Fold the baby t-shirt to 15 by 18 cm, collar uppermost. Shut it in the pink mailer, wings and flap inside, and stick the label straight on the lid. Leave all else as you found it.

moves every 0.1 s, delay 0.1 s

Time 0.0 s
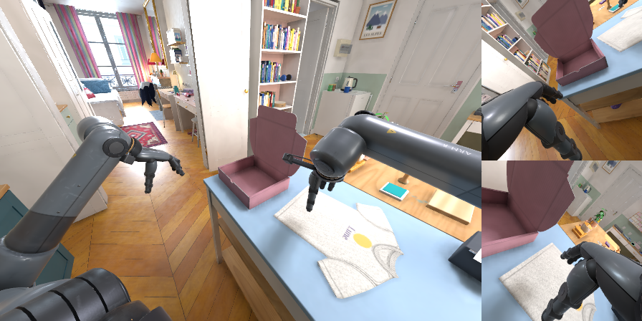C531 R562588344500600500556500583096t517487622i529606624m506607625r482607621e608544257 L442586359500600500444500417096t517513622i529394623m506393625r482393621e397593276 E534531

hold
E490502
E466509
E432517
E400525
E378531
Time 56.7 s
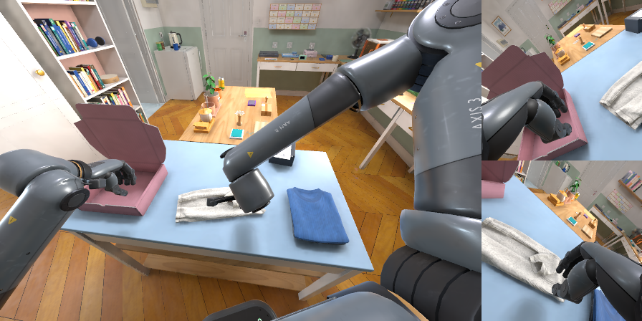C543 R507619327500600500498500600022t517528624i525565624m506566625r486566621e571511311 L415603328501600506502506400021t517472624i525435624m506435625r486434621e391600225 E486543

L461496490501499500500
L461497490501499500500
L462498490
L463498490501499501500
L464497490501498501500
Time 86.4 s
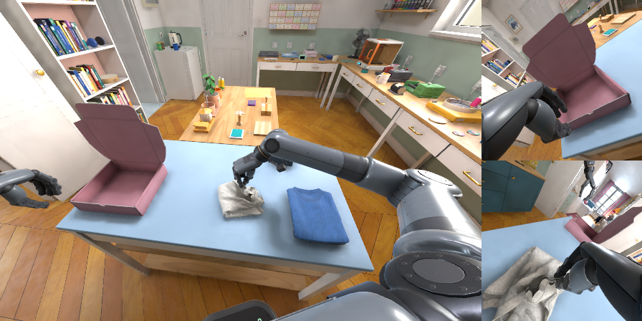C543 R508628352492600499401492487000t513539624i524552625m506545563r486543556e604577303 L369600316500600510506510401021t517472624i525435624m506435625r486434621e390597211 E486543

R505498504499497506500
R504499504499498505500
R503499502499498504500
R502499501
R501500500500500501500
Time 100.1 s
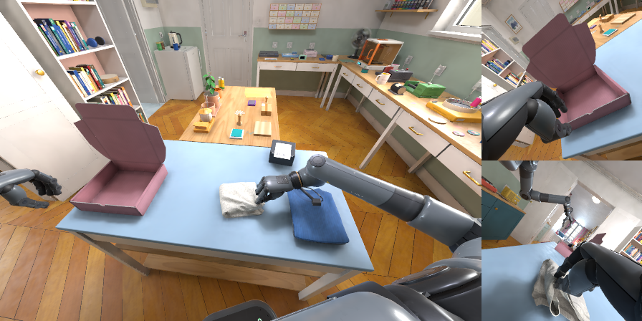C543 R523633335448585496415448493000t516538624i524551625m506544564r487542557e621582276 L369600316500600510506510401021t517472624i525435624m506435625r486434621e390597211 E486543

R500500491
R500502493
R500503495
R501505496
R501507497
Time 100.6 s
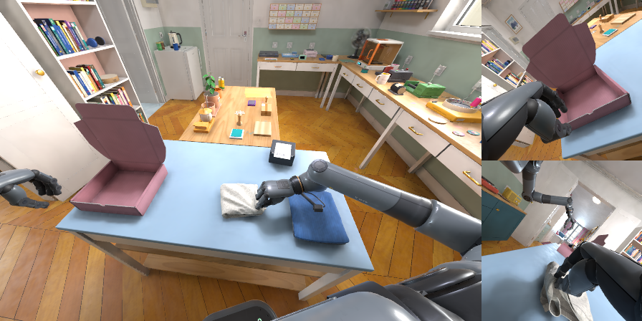C543 R523634330448585496415448493000t515538624i524551625m506545563r486543556e623581273 L369600316500600510506510401021t517472624i525435624m506435625r486434621e390597211 E486543

R501507498
R500504499
hold
hold
Rt503515495i499485494
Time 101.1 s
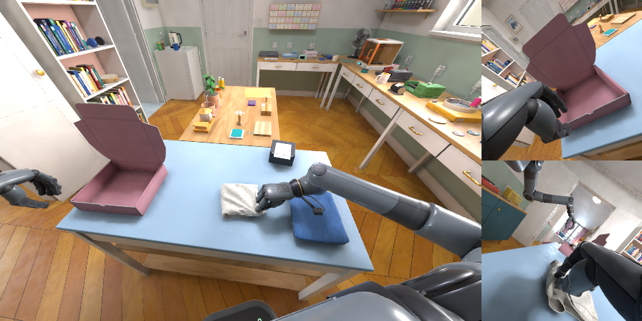C543 R523637329448585496415448493000t515538624i524551625m506545563r486543556e622582272 L369600316500600510506510401021t517472624i525435624m506435625r486434621e390597211 E486543

Rt502510496i499491496m500499502r500499502
Rt502498499i501504500m500500506r500499505
Rt502490499i502516500m500498508r500497507
Rt502489499i502522501m500500507r500498507
Rt501490500i502519500m500500506r500499506
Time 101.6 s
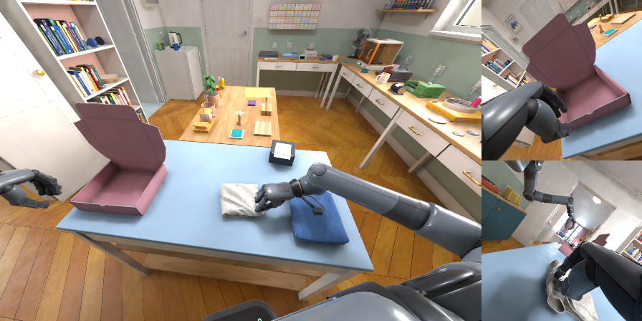C543 R523637329448585496415448493002t517532623i524557626m506544570r487540562e622582272 L369600316500600510506510401021t517472624i525435624m506435625r486434621e390597211 E486543

Rt500495500i501507499m500500504
Ri500499499
Rm500500501
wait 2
Rt500501500
hold
R504498500500500499500
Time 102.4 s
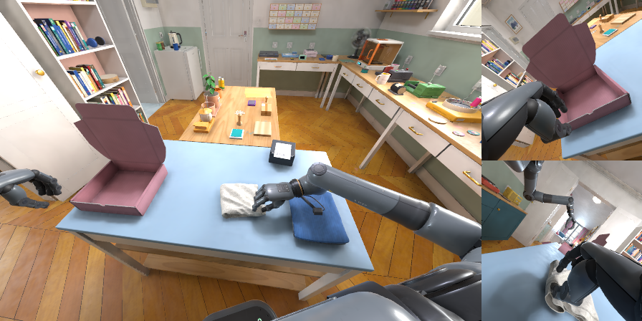C543 R523637329448585496415448493014t517525623i525568625m506544575r487540567e622582272 L369600316500600510506510401021t517472624i525435624m506435625r486434621e390597211 E486543

R507495500500500498500
R508493501500500497500
R508492501500500497500
R506491501500501496500e504483502
R502490501500503495500e504480503
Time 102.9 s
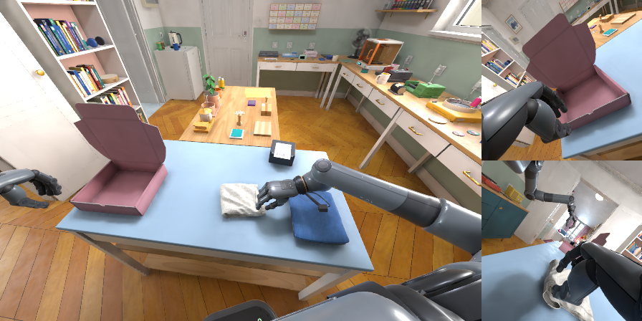C543 R527634330452588496413452493014t517526623i525568625m506544575r487540567e624578272 L369600316500600510506510401021t517472624i525435624m506435625r486434621e390597211 E486543

R499488502500504495500e503480504
R498487503500504495500e503480504
R498486505500504495500
R497485507500504494500
R497485508500505494500
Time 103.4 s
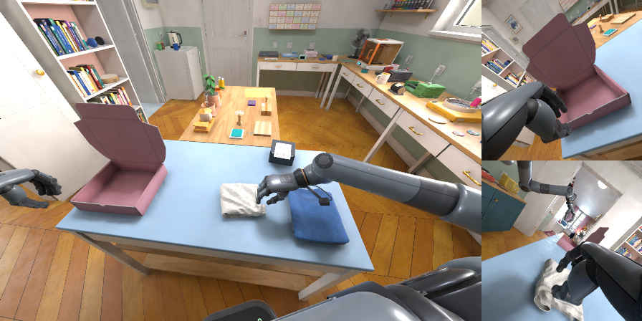C543 R527627332461592499408461500014t517526623i525567625m506544575r487540567e626567274 L369599316500600510506510401021t517472624i525435624m506435625r486434621e390597211 E486543

R497485510500505495500
R496486510500504495500
R496486511500504495500
R496487511500504495500
R496487511500503496500
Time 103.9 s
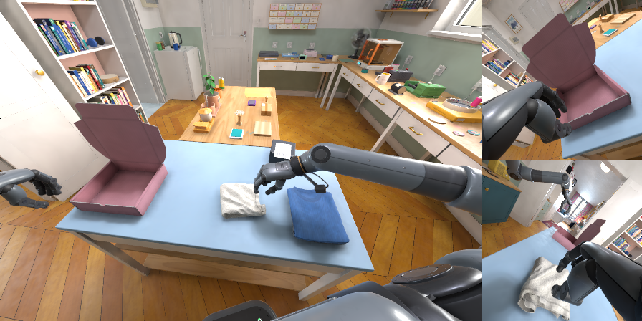C543 R525619338471596502405470508014t517526623i525567625m506544575r487540567e625559278 L369599316500600510506510401021t517472624i525435624m506435625r486434621e390597211 E486543

R497489510500503497500
R498491509500502497500
R499494505500501498500
hold
hold
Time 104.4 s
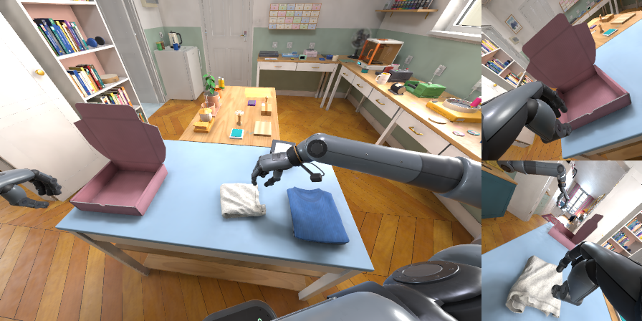C543 R524614342476597503404476512014t517526623i525567625m506544575r487540567e623557282 L369599316500600510506510401021t517472624i525435624m506435625r486434621e390597211 E486543

L509500501500503500500t500502500i500498500m500497500r500497500
L519500503500506500500t500508500i501492500m500492500r499492500
L526501505501508500500t500510500i501490500m500490500r499490500
R500500500 L529501506501509500500
L533501506501510500500
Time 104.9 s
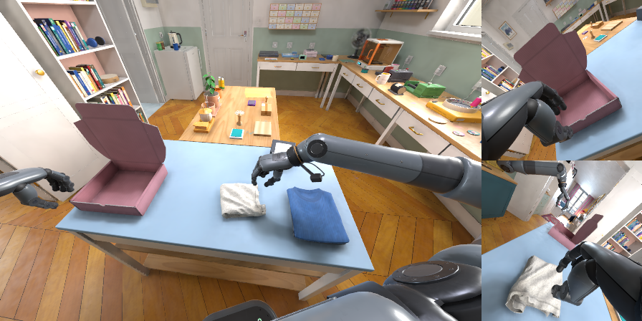C543 R524614342476597503404475512014t517526623i525567625m506544575r487540567e623557282 L378600318500599511496511401037t517480624i526426624m506426625r485426621e390598211 E486543

L536501506501511499500
L539502507501512499500
L541501508501512500500
L542501508501513500500
L542501507501513499500
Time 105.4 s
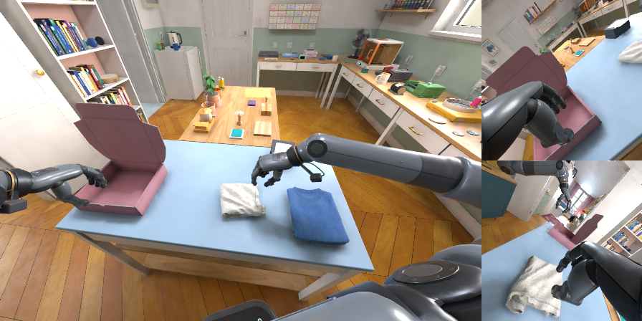C543 R524614342476597503404475512014t517526623i525567625m506544575r487540567e623557282 L399601321503599512475512404042t517482624i526424624m506424625r485424621e391599214 E486543

L542502507501513499500
L541502507501513499500
L539501507501512499500
L537501507501511499500
L534501506501510500500
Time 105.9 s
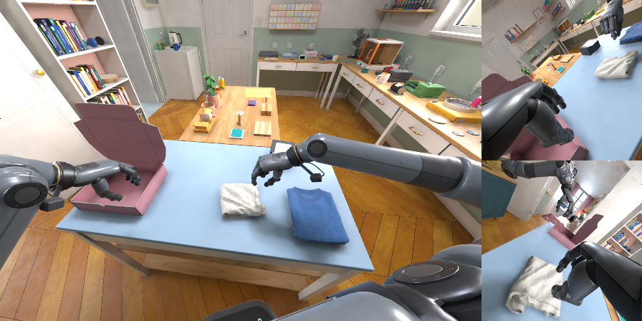C543 R524614342476597503404475512014t517526623i525567625m506544575r487540567e623557282 L421601325507599512453514413042t517482624i526424624m506424625r485424621e391600221 E486543

L531501506501509500500
L526500505501508499500
L521500504500507499500
L512500502
hold
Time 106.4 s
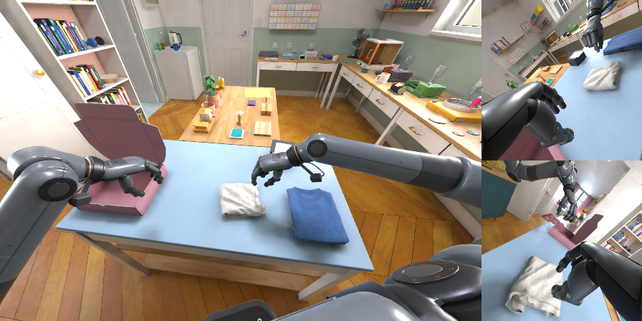C543 R524614342476597503404475512014t517526623i525567625m506544575r487540567e623557282 L435602328509599512441515420042t517482624i526424624m506424625r485424621e391600229 E486543

hold
hold
hold
Re502516496
Re501530494 L500500500
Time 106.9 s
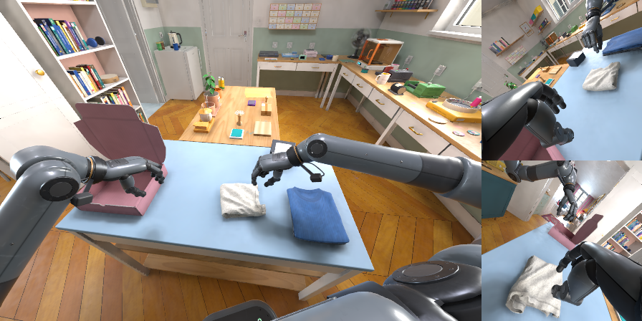C543 R524614342476597503404476511014t517526623i525567625m506544575r487540567e623557282 L436602328509599512441515421042t517482624i526424624m506424625r485424621e392600229 E486543

R500500500e499537493
Re497537493
Re494540493
Re490542493
Re487542493
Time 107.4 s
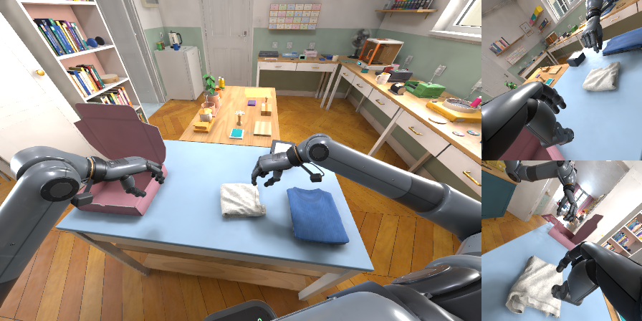C543 R524615342475597503404475512014t517526623i525567625m506544575r487540567e622577278 L436602328509599512441515421042t517482624i526424624m506424625r485424621e392600229 E486543

R500500500e486535494
Re491520497
hold
hold
hold
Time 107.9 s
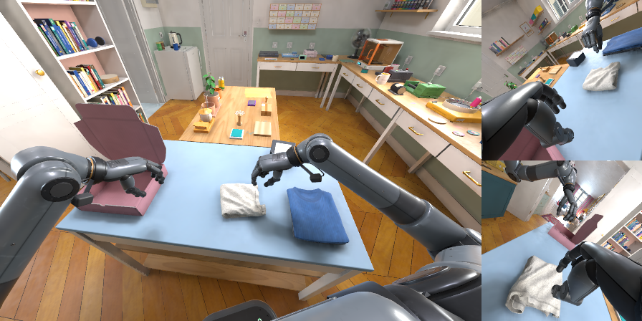C543 R524615342476597503404475512014t517526623i525567625m506544575r487540567e617591276 L436602328509599512441515421042t517482624i526424624m506424625r485424621e392600229 E486543

Le506508502
L500500500e517521507
Le526528511
L499501500e530528513
Le531525514
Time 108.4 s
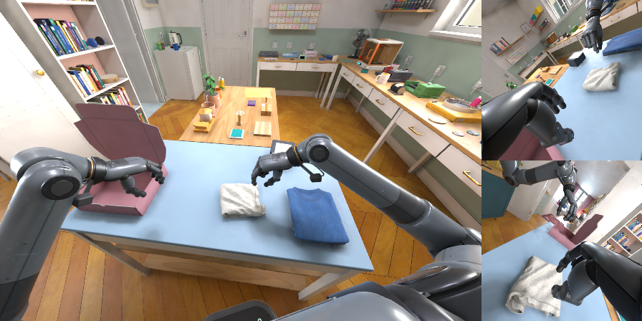C543 R524615342476597503404476512014t517526623i525567625m506544575r487540567e617591276 L436602328509599512441515421042t517482624i526424624m506424625r485424621e398608232 E486543

Le532522515
L500500500e534520515
L500501500e535517516
Le535515516
Le532511515
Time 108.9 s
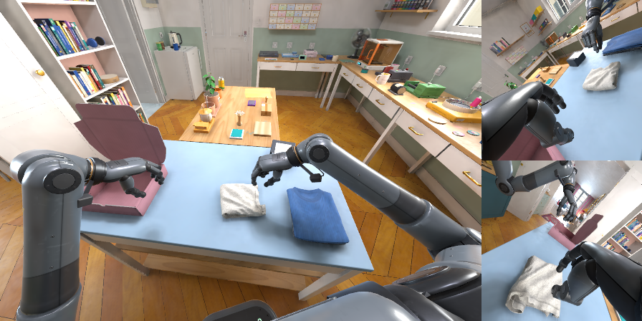C543 R524615342476597503404476512014t517526623i525567625m506544575r487540567e617591276 L436602328509599512441515421042t517482624i526424624m506424625r485424621e416619240 E486543

L500500499
hold
Le503501501
L500500500
hold
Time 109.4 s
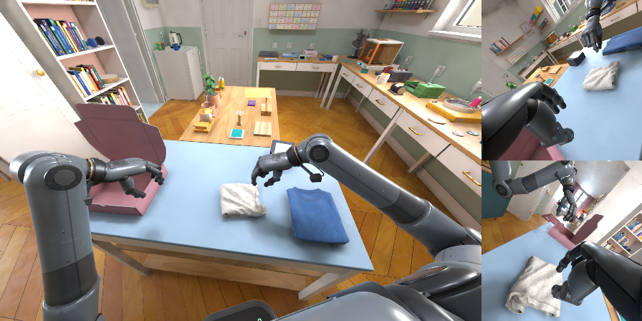C543 R524615342476597503404476512014t517526623i525567625m506544575r487540567e617591276 L436602328509599512441515421042t517482624i526424624m506424625r485424621e425622244 E486543

hold
B500500505
B500500513
B500500523
R499500500 B500500532
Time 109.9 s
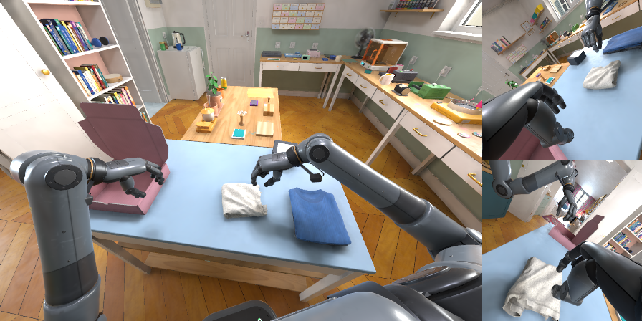C543 R524615342476597503404475512014t517526623i525567625m506544575r487540567e617591275 L436602328509599512440515421042t517482624i526424624m506424625r485424621e425622245 E486543

B500500539
L499500499 B500500546
R499500500 B500500553
B500500559
L499500500 B500500565
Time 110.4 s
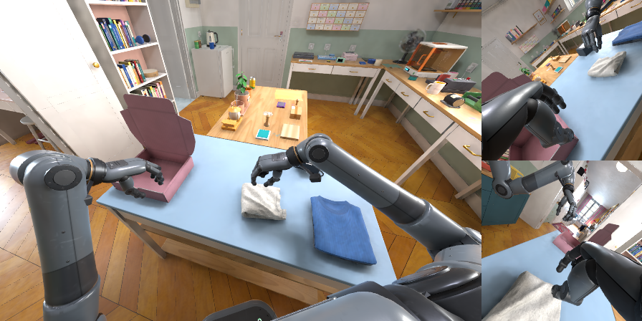C543 R524615342476597503404475512014t517526623i525567625m506544575r487540567e618591273 L436602328509599512440515421042t517482624i526424624m506424625r485424621e426622246 E486543

B500500570
B500500574
B500500578
L499500499 B500500581
R499499500 B500500583
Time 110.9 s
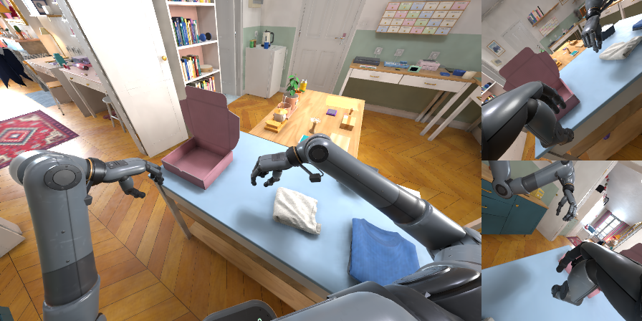C543 R524615342476597503404475512014t517526623i525567625m506544575r487540567e619591273 L436602328509599512440515421042t517482624i526424624m506424625r485424621e426622247 E486543

B500500583
B500500583
B500500582
B500500580
B500500577
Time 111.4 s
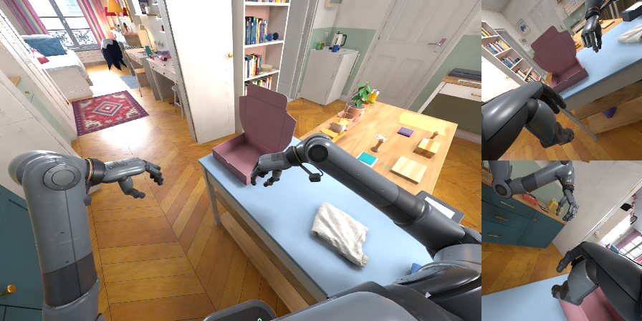C543 R523615342476597503404476512014t517526623i525567625m506544575r487540567e619591273 L435602328509599512441515421042t517482624i526424624m506424625r485424621e426622247 E486543

B500500573
L501499500 B500500569
R501500499 B500500563
B500500557
B500500550
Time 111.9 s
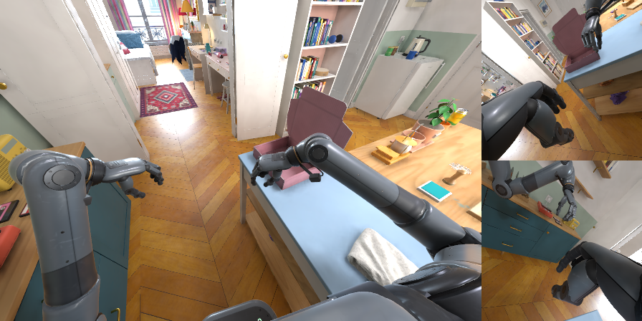C543 R524615342476597503404476512014t517526623i525567625m506544575r487540567e618591274 L436602328509599512441515421042t517482624i526424624m506424625r485424621e426622246 E486543

B500500543
L501500500 B500500535
R501500500 B500500527
B500500518
B500500510
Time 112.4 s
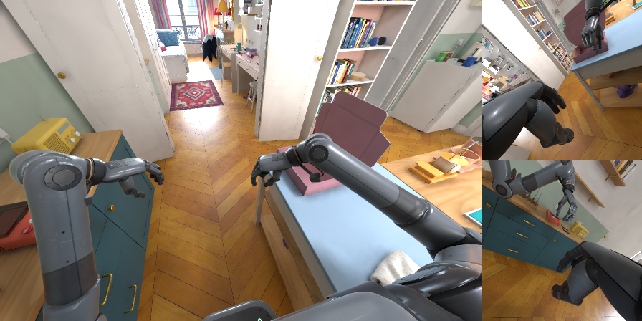C543 R524615342476597503404476512014t517526623i525567625m506544575r487540567e617591275 L436602328509599512440515421042t517482624i526424624m506424625r485424621e426622245 E486543

R501500500 L501500501 B502500503
B507500500
B516500499
B525500499
B534500500
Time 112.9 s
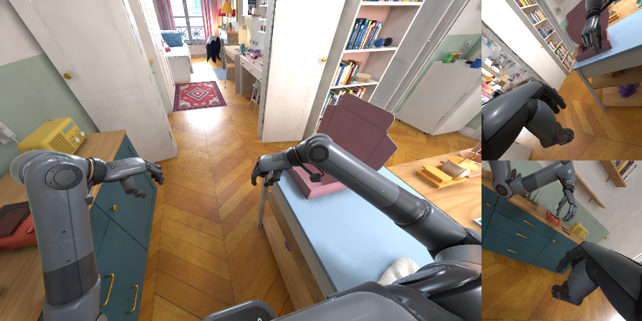C543 R524614342476597503404475511014t517526623i525567625m506544575r487540567e617591275 L436602328509599512440515421042t517482624i526424624m506424625r485424621e425622244 E486543

B542500500
B549500500
B555500500
B560500500
B564500500
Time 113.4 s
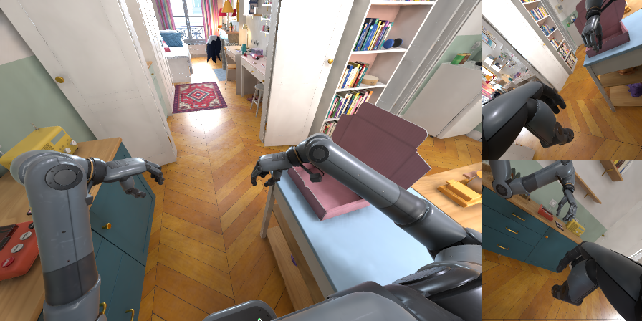C543 R524615342476597503404475512014t517526623i525567625m506544575r487540567e618591273 L436602328509599512441515421042t517482624i526424624m506424625r485424621e426622242 E486543

B567500501
B569500501
B570500501
B569500500
B567500500
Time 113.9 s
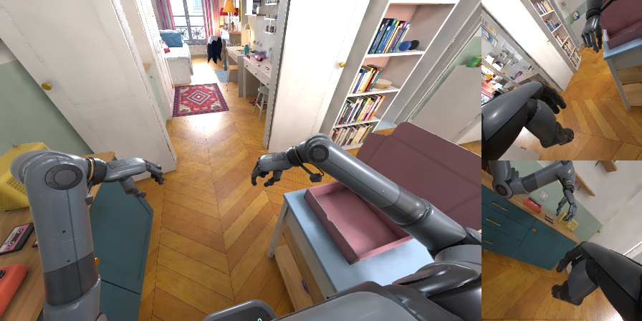C543 R524615342476597503404476512014t517526623i525567625m506544575r487540567e618591272 L436602328509599512440515421042t517482624i526424624m506424625r485424621e426622241 E486543

B564500500
B560500500
B555500500
B548500500
B541500501
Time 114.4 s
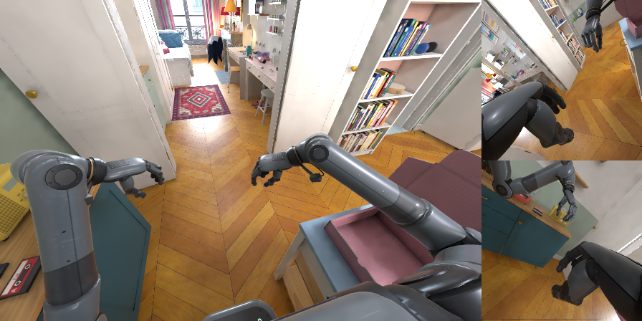C543 R524615342476597502404476512014t517526623i525567625m506544575r487540567e617591275 L436602328509599512440515421042t517482624i526424624m506424625r485424621e425622244 E486543

B533500501
B525500500
B517500500
hold
B501500497
